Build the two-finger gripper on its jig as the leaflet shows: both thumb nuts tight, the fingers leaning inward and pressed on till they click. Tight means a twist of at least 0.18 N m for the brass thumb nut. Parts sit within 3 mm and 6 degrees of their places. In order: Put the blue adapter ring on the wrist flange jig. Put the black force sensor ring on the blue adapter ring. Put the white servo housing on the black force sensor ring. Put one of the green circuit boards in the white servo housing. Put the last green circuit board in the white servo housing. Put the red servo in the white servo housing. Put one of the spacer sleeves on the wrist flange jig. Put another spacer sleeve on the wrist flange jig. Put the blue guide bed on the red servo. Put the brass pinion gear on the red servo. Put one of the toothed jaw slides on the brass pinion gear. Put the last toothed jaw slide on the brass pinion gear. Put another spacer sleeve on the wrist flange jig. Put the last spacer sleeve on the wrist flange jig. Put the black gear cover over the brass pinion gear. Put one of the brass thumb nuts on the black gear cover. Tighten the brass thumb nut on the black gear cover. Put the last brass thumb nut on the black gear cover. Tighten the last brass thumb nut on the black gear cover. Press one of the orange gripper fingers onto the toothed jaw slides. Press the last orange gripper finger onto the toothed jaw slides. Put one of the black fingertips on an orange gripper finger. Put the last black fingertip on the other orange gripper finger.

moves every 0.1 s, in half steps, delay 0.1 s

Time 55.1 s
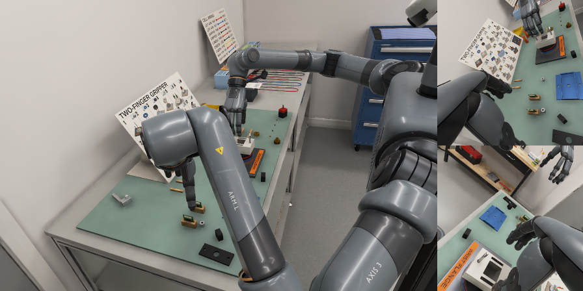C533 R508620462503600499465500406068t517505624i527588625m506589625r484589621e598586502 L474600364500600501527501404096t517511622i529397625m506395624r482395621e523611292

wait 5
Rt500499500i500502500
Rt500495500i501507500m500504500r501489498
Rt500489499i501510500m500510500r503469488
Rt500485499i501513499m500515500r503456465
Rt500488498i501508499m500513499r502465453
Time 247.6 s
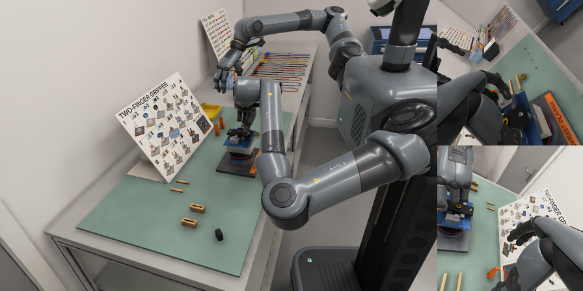C533 R501603516499600499419499441074t517504624i528591625m506596625r487541566e608557545 L513619459483599503483500401032t517487609i527421610m506456575r487460567e526606352

R464542578499538502500t500511500i499488500m500488500 L484450437500486496500
R462544584501542503500t500514500i499488500m500488500 L477466414500480496500
R459546585502542501500t500511500i499489500m500488500 L475478401500476496500
R459546585502542501500t500503500i500495500m500489500 L475484399498476495500
R459546589501542503500t500502500i500496500m500495500 L474488398498476495500
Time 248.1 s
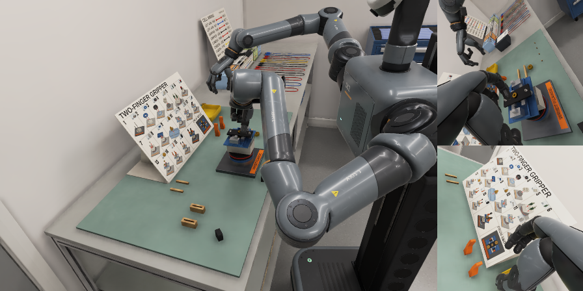C533 R492614536499600498404498471043t517518624i526576625m506579625r487541566e604558546 L509611439486599502499501400032t517487609i527421610m506456575r487460567e530604338

R461548590501542503500t500499500m500499500 L474492398498476495500
R459548589501542503500t501504499i500496499m500499499r500500499 L475492397498476495500
R458546586501542503500t500502500i500499500m500498500r500500501e453506500 L475492397498476495500
R460546587503544504500t500503500i500499500m500498500r500499500e450506498 L474492398501476494500
R457542588503544504500t500506499i500498499m500496499r500500498e444510495 L474492398501476494500
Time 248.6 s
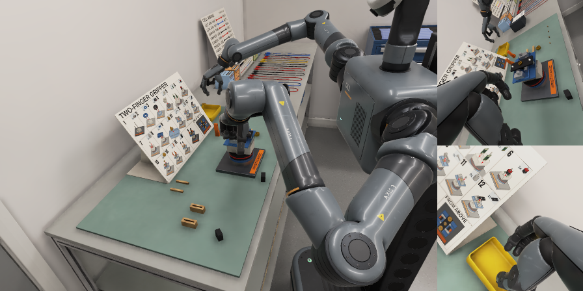C533 R480627560497600499401497511036t517520623i526572625m506574624r487541566e593560546 L502608411490600499522501402032t517487609i527421610m506456575r487460567e544603318

R459548589501544503500t500499500i500501500m500499500r500500501 L477492396500476496500
R459546589503542504500m500501500r500500501 L477492396500476496500
R461544585503540504500 L479490397500476496500
R462540579504540502500 L479488397501476494500
R468534567502532501500 L482488396501474494500
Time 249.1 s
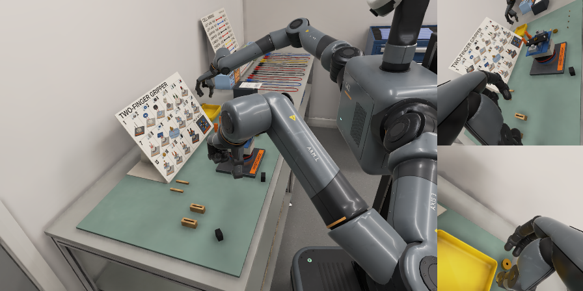C533 R469639584496600500412496548037t517520623i526573625m506574624r487540567e576566544 L497605383495600499544501410032t517487609i527421610m506456575r487460567e561600304

R476526550502518501500 L484486395500474496500
R485514531504508502500 L489484399500476496500
R494504513 L492484407500478496500
L493488423502484496500
L495492442501490498500
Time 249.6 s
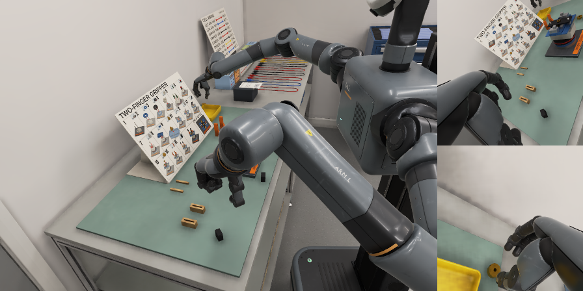C533 R464644593495600502419495558037t517520623i526573625m506574624r487540567e564573540 L494601356499600500562501422032t517487609i527421610m506456575r487460567e574598298

L497496465
L498498486498498499500
hold
hold
R500502500
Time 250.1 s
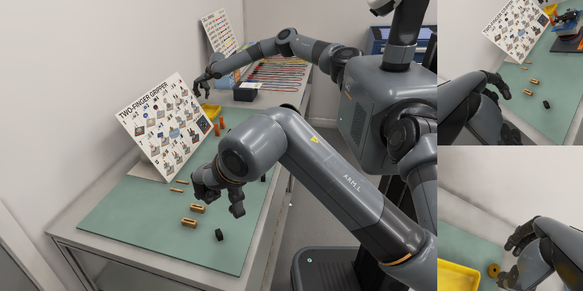C533 R464644594495600502419495558037t517520623i526573625m506574624r487540567e564573540 L493600350499600500565501424032t517487609i527421610m506456575r487460567e576598298

R501516498
R502532496
R501540498e489512495
R502540501e485514495
R500536500
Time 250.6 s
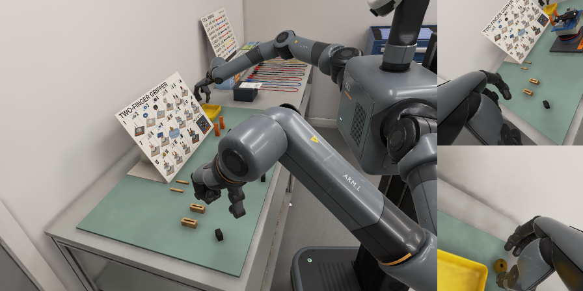C533 R464651593495600502419495558037t517520623i526573625m506574624r487540567e563575539 L493600350500600500565500424032t517487609i527421610m506456575r487460567e576598298

R502530501
R500516500
hold
hold
Rt500503500i500497500m500498500
Rt500505500i500495500m500496500
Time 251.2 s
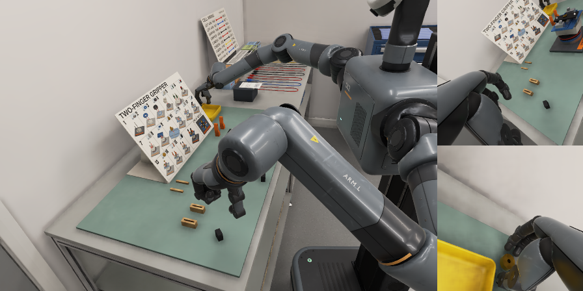C533 R464656593495600502419495558037t517520623i526573625m506574624r487540567e561578538 L493600350499600500565501424032t517487609i527421610m506456575r487460567e576598298

Ri500495500m500496500
Rt500505500i500495500m500496500
Rt500504500i500495500m500496500
Rt500504500i500495500m500496500
Rt500504500i500495500m500496500
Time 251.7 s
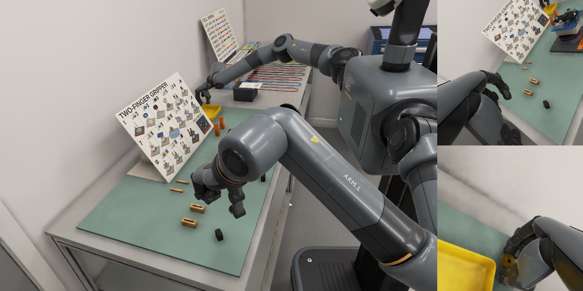C533 R464656593495600502419495558025t517525624i525566625m506568624r487540567e561578538 L493600350500600500565501424032t517487609i527421610m506456575r487460567e576598298

Rt500504500i500499500m500496500
Rt500500499m500496501
R500502500m500496500
Rt500502500i500498500m500500499
Rt501511498i500495498m500498498r500500499
